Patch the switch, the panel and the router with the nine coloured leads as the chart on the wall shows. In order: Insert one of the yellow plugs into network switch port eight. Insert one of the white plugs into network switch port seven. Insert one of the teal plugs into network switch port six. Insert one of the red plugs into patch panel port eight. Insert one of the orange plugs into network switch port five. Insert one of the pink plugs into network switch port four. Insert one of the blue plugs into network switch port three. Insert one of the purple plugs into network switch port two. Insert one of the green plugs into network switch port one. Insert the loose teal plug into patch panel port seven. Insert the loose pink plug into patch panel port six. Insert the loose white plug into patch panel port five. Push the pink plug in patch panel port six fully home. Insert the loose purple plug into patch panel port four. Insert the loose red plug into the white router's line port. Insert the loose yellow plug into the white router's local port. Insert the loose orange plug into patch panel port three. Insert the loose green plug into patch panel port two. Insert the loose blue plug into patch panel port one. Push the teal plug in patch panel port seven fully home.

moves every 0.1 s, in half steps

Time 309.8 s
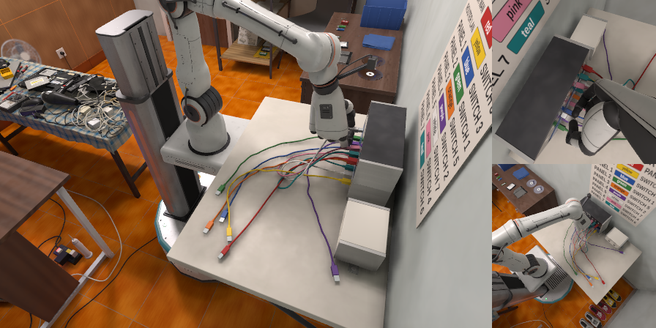C546 R569645420556568547481566427000t523552656i526580657m509564589r485562579l469559572e449560468

R505498497
hold
R500500500500500500500
R499500498
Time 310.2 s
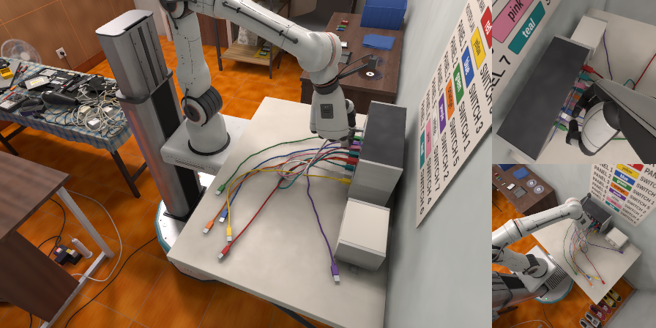C546 R570645420556568547481566427000t523552656i526580657m509564589r485562579l469559572e449560468

R499500498502498499500
hold
hold
hold
R496500500
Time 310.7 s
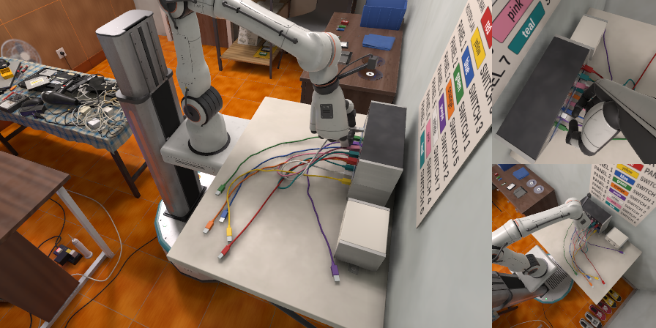C546 R570645420556568547481566427000t523552656i526580657m509564589r485562579l469559572e449560468

R492500502
R494498501503498501500
R497496499
R502498499
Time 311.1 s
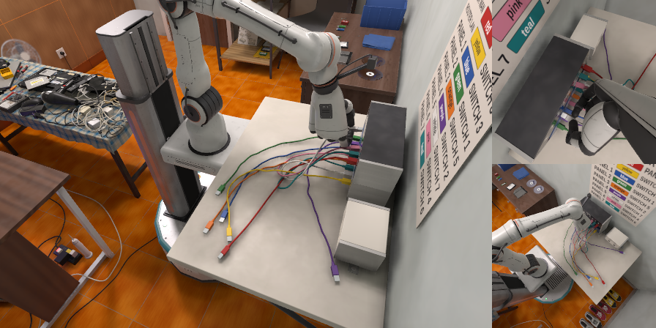C546 R569644420555568548481566427000t523552656i526580657m509564589r485562579l469559572e448560468

R502498499t503513493i502489494m500500499
Rt502511494i501491495
Rt503513494i502490495
Rt503514493i502488494
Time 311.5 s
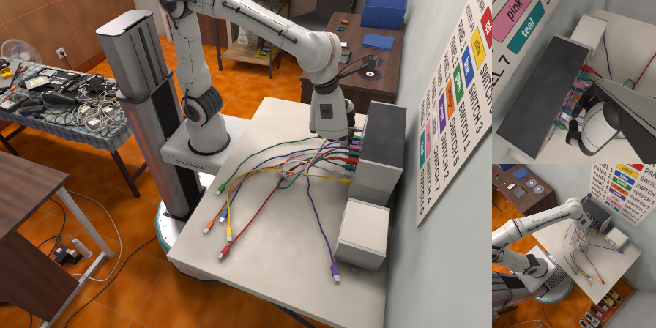C546 R569644420555568548481566428000t523552656i526580657m509564588r485562579l469559572e449560468

Rt502510495i501492496
Rt502511494i501491495
Rt503513494i502490495
R499500498t503511494i502491495
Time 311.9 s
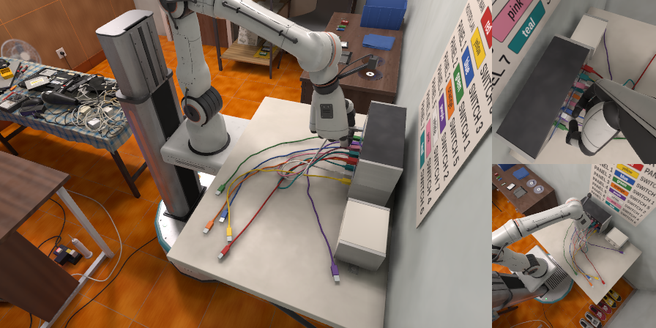C546 R569644420555568548481566427000t523552656i526580657m509564588r485562579l469559572e449560468

Rt502509495i501493496
Rt502511495i501491496
R500498500501498502500t503513494i502490495m500500501
R498496501504496509500t502509495i501493496
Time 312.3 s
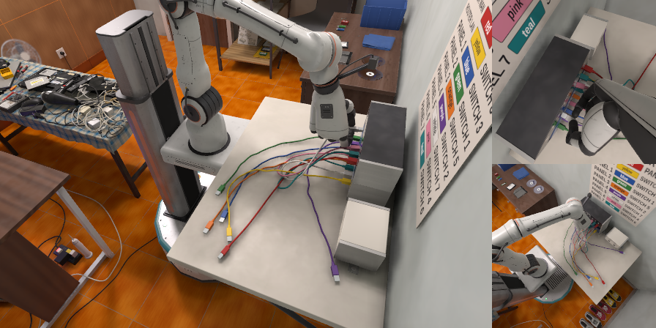C546 R569644420555568548481566427000t523552656i526579657m509564588r485562579l469559572e449560467

R496494500507496514500
R499496498505496511500t502511495i501491496
R501498497503498505500t503512494i502490495
R502498499t503514493i502489494r500499500
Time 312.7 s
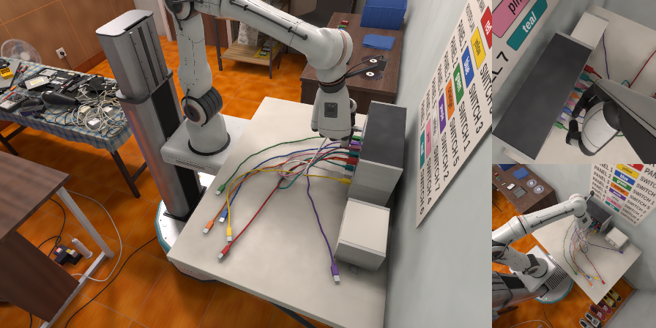C546 R569644420548571551477567429000t523552656i526579657m509564589r485562579l469559572e453560465

Rt503515492i502488493
Rt503516492i503486493
Rt503517491i503486492
hold
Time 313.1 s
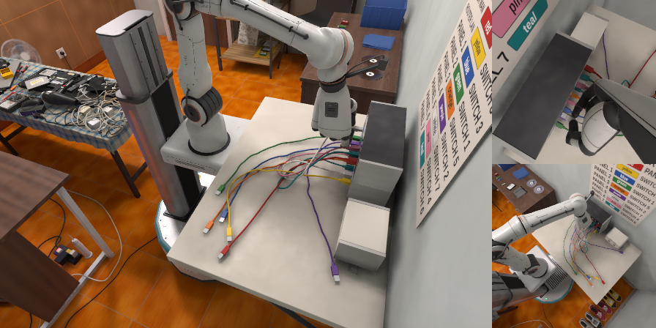C546 R569644420548571551477567429000t523552656i526579657m509564589r486561579l469559572e453560465

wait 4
R501500497
R503498496
R503498496
R503500496
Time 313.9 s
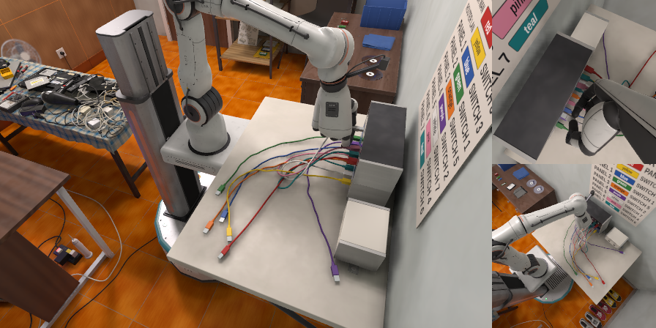C546 R569644420549571551477567429000t523552656i526579657m509564589r486561579l469559572e454560465

hold
R503500496
hold
hold
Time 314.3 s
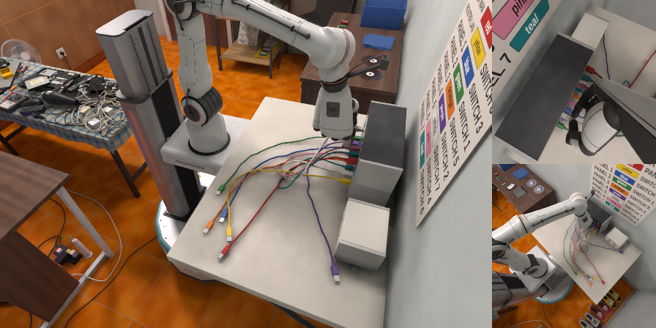C546 R570644420549571551477567429000t523552656i526579657m509564589r486561579l469559572e454560464

R501500497
R503500496
hold
R499500498500500500500
hold
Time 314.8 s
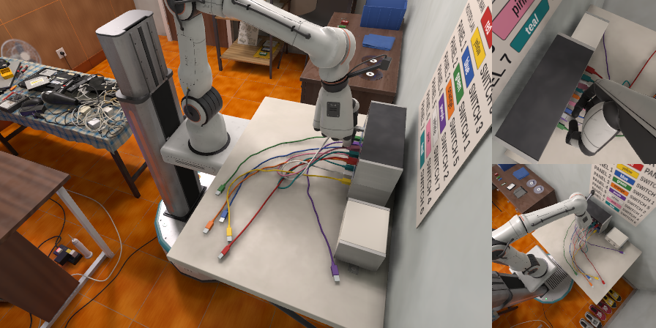C546 R570644420549571550476567429000t523552656i526579657m509564589r486561579l469559572e454560464

hold
R499500498502498499500
hold
hold
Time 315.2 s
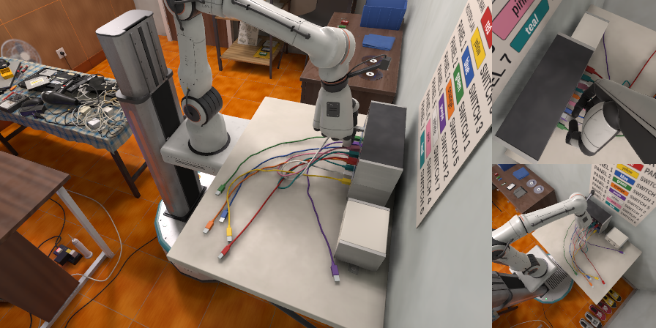C546 R570644420549571551477567429000t523552656i526579657m509564589r486561579l469559572e454560464

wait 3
R500500496
R502500495503496501500
R504500494
R506502493
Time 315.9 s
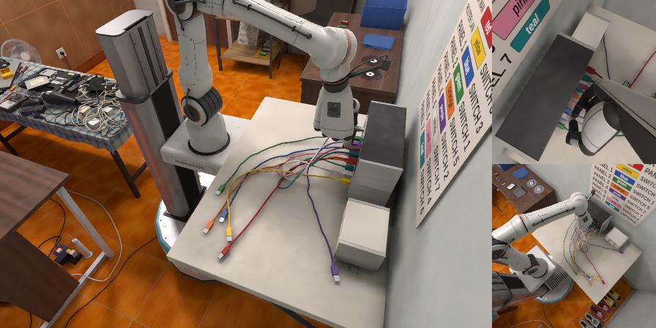C546 R570643420548571551476567430000t523552656i526579657m509564589r486561579l469559572e455560464

R499500498500498500500
hold
hold
R498500496502498499500
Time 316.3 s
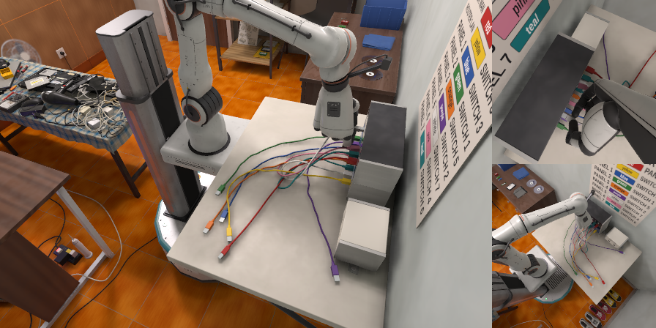C546 R570643420548571551476567429000t523552656i526579657m509564589r486561579l469559572e455560464

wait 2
R500502496502498499500
R502502495
R504502494
R506502493501496497500
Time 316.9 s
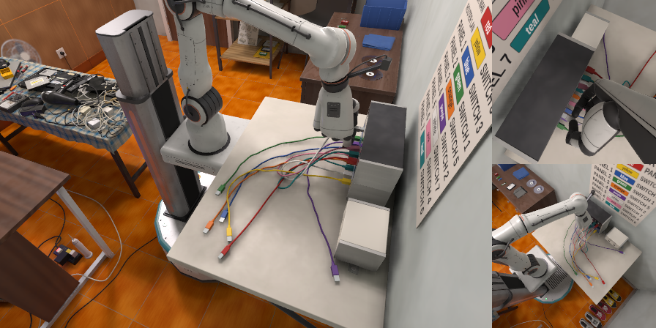C546 R570644420549571551477567429000t523552656i526579657m509564589r486561579l469559572e455560464

R499500498502498499500
hold
R498500496
hold
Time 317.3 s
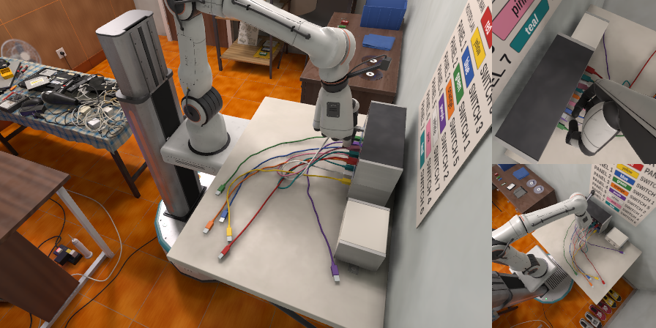C546 R570644420549571551477567429000t523552656i526579657m509564589r486561579l469559572e454560464

hold
hold
R492502497502496499500
R487502500
R489498501
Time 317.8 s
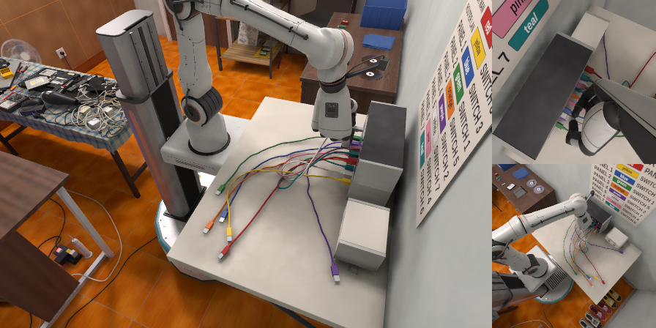C546 R569644420548571552478567429000t523552656i526579657m509564589r486561579l469559572e454560465

R496496500
R499496498t503515492i502488493r500501500
R501498497t503513493i502489494
R501498497t503515492i502488493
R501498497t503516492i502487493
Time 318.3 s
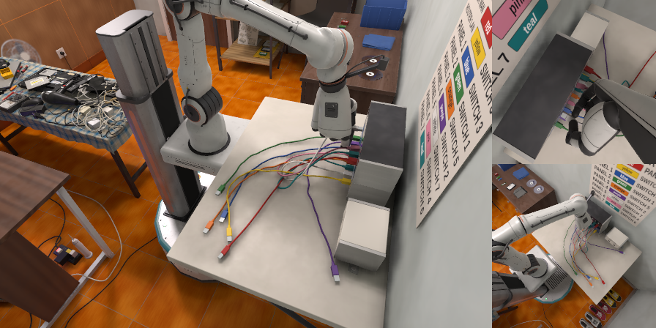C546 R569643420548570552478567430000t523552656i526579657m509564589r486562579l469559572e453560465

Rt503517491i502486492
hold
hold
R502498499498500496500
R503498501497500495500
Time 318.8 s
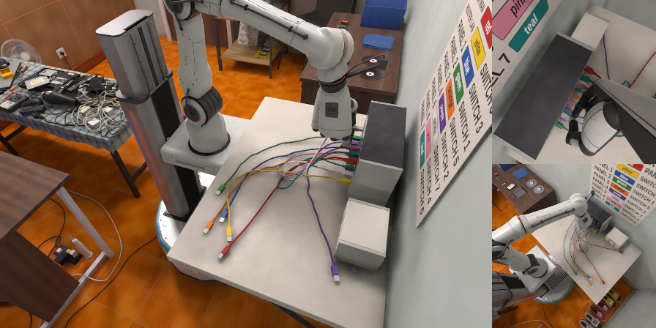C546 R569643420549570552478567429000t523552656i526579657m509564589r486562579l469559572e453560465

R503498501
R502498499t503515492i502488493
Rt503511495i502491496m500500499
R501500497t503512494i502490495
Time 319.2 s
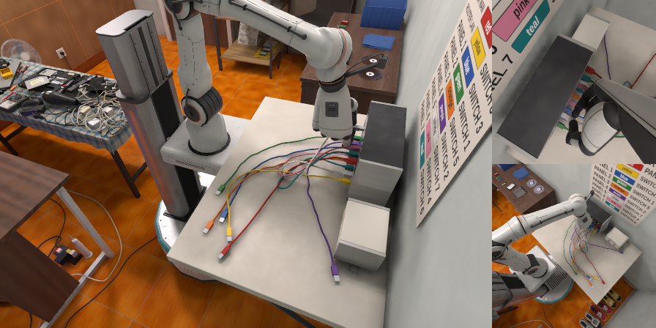C546 R570643420550570551479567429000t523552656i526579657m509564589r486562579l469559572e453560465

Rt503514493i502489494
R500498500t503515492i502488493
Rt504516492i503487493m500500501
hold
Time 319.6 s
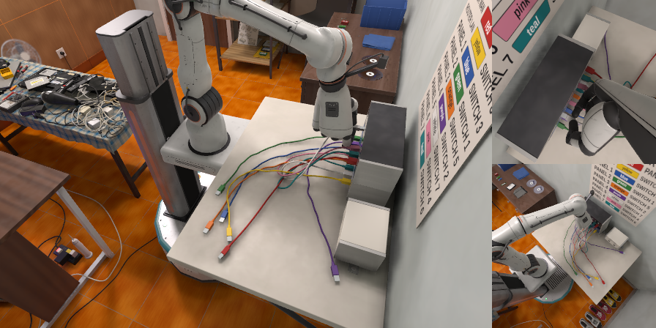C546 R570643420550570551479567429000t523552656i526579657m509564588r486562579l469559572e453560465

Rt503516492
hold
hold
Rt503517491i502486492
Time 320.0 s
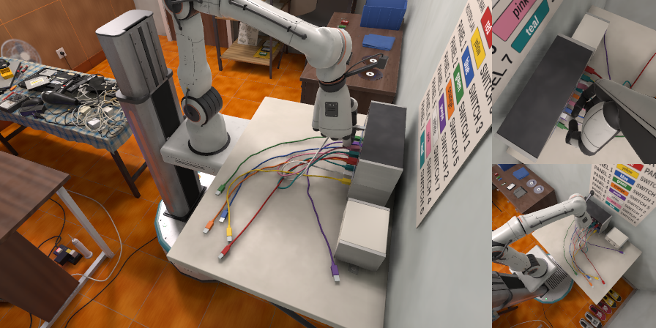C546 R570643420550570551479567429000t523552656i527579657m509564589r486562579l469559572e453560465

hold
hold
hold
hold
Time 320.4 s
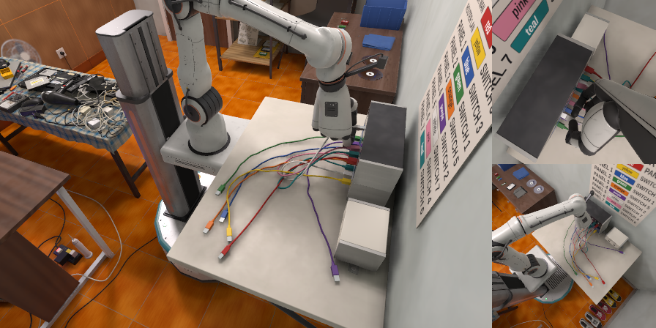C546 R569643420550570551479567429000t524552656i528579657m509564589r486562579l469559572e453560465

R499498498
R496498500
R492500502
R493506499t503515492i501488493
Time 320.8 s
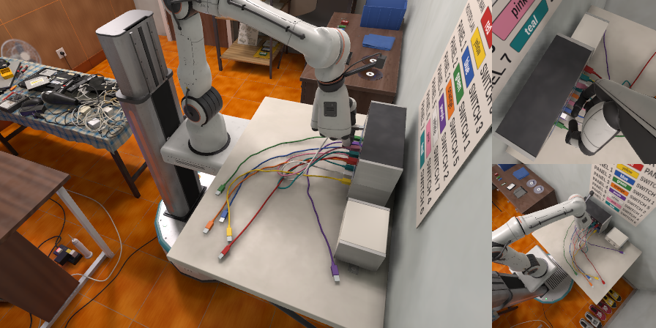C546 R569643420550570551479567429000t524552656i528579657m509564589r486562579l469559572e452560466

R496510497t502513493i500489494
R501508497t502515492i500488493
Rt503516491i501486492
R501502497t503517491
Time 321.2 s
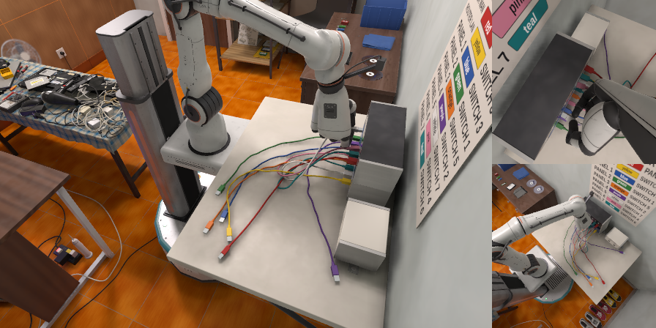C546 R569644420550570551479567428000t523552656i526579657m509564589r486562579l469559572e452560465

hold
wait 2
R501500497
R501500497503500501500
R503500496
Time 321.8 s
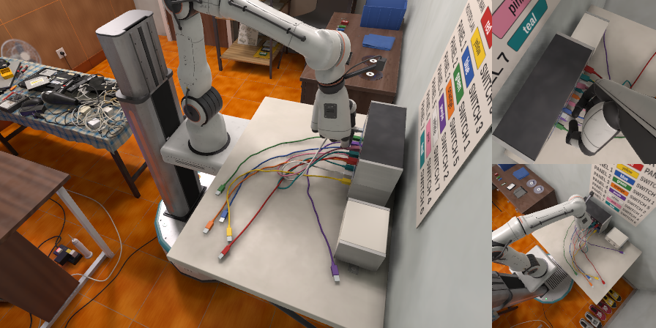C546 R569644420550570551478567429000t523552656i526579657m509564589r486562579l469559572e453560465

hold
R503500496
R503500496
R499500498500500500500
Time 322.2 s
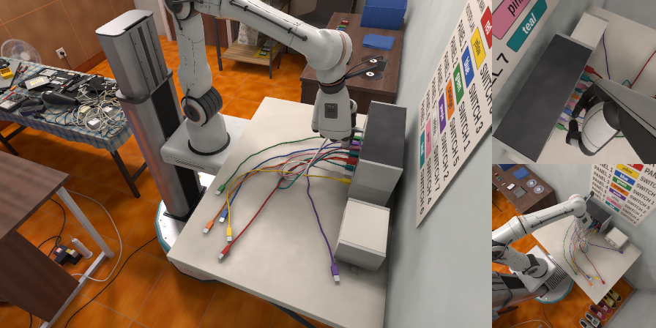C546 R569644420550571550477566429000t523552656i526579657m509564589r486562579l469559572e453560465

R499500498502498499500
hold
hold
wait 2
R500500500
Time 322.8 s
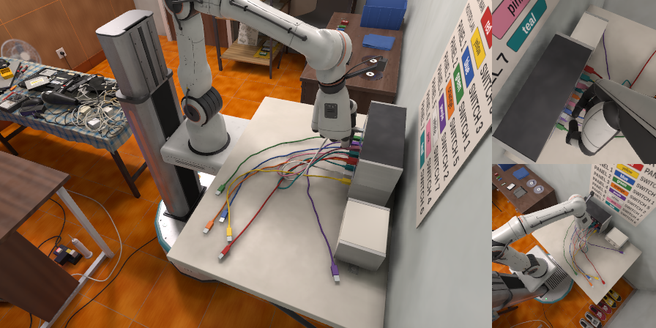C546 R569644420550571550477567429000t523552656i526579657m509564589r486562579l469559572e453560465

R495500509502496499500
R492498521
R496496533
R502496541502498499500t503515492i502487493
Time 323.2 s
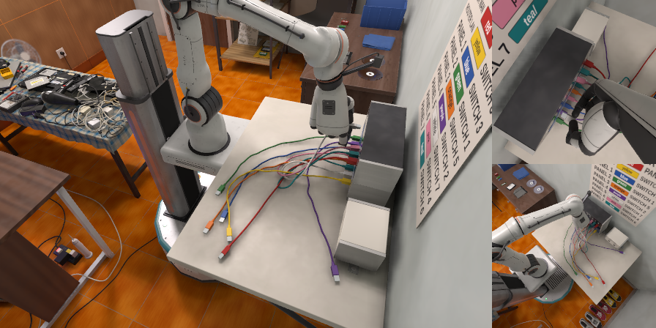C546 R569644425549570551479567429000t523552656i526579657m509564589r486562579l469559572e451560466

R511496541t503511494i502491495m500500499
R515496537503498501500t502509495i501493496
R518498529
R517498521
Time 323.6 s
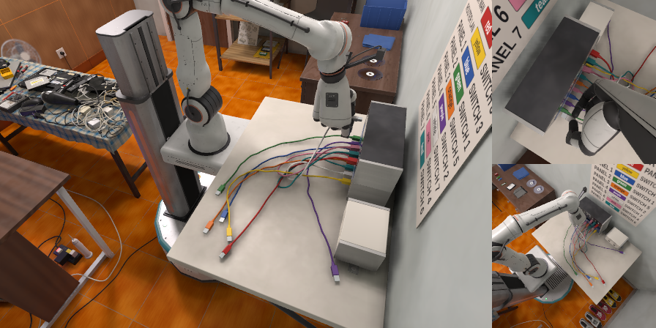C546 R572644433548570553479568429000t523552656i526580657m509564588r486562579l469559572e451560467

R509498509
hold
hold
hold
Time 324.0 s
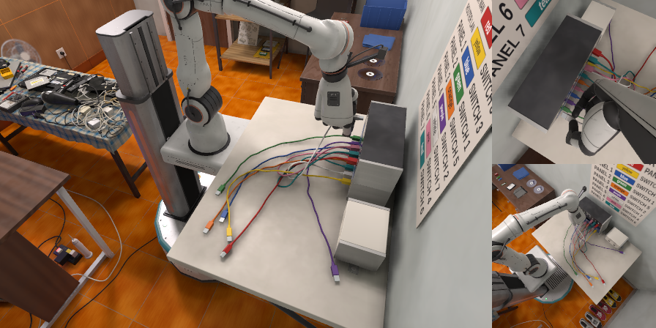C546 R573644433548570553479568429000t523552656i526580657m509564588r486562579l469559572e451560466

hold
R503498501497502499500
R504498500496504500500
R504498500497504499500
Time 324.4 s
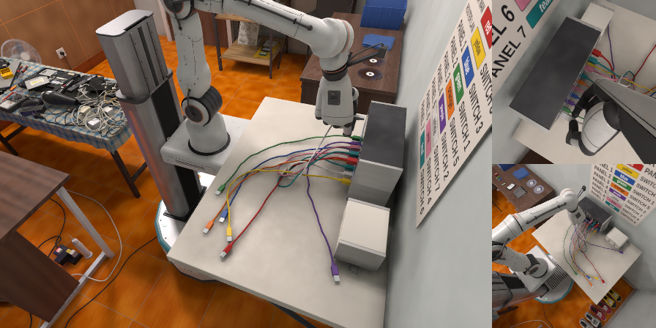C546 R574644433549571551478566429000t523552656i526580657m509564588r486562579l469559572e451560466

R504498498
R502498499
hold
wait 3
R501500497
